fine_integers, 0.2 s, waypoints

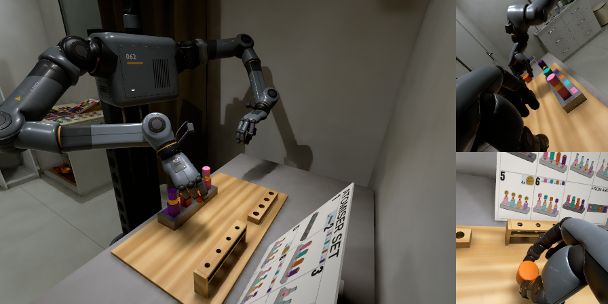R 525 -124 121, 6 34 -94, 94 -34 -6, 9, tips 15 29 123, 25 64 124, 6 45 64, -13 42 57. L 446 194 182, 5 -33 -94, -12 93 -34, 36, tips 17 -20 123, 26 -73 125, 6 -72 124, -13 -40 67. Camera 925 -482 493, -58 70 -40, 76 65 4
52498,-12408,12076,-23592,-16379,-3513,910,1470,2898,12294,2508,6417,12421,560,4499,6360,-1349,4218,5664,44576,19445,18196,-1943,30624,-5328,3560,1689,-2034,12315,2587,-7272,12476,560,-7216,12413,-1310,-4017,6654

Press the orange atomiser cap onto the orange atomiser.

49809,-12021,14034,-19761,-20274,-2753,0,2270,5498,11294,2308,3917,11321,560,4506,6362,-1344,4270,5660,44572,19465,18199,-1945,30620,-5314,3525,1697,-2030,12317,2567,-7256,12473,560,-7152,12425,-1316,-4017,6664
